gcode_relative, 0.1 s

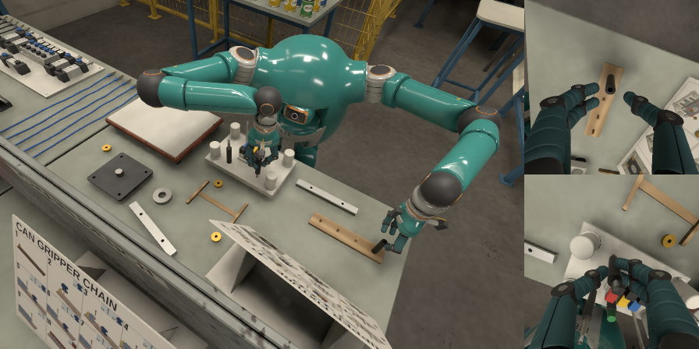R 363 -128 112, 2 0 -100, 8 -100 1, 8, tips 0 -12 145, 12 12 146, -12 13 146. L 568 249 109, 0 1 -100, 98 -19 0, 34, tips 0 26 146, 12 -25 147, -12 -25 146. Base. Camera 923 -121 765, -62 1 -79, -10 99 8

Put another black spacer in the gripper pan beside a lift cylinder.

T1 G91 G1 X0.0 Y0.2 Z-6.8 A0.0 B0.0 C0.0 S0.0
T1 M100 (index) 0.0 -0.8 -1.0
T1 M100 (middle) 0.0 -0.9 -1.0
T2 G91 G1 X0.0 Y0.0 Z0.0 A0.0 B0.0 C0.0 S34.5
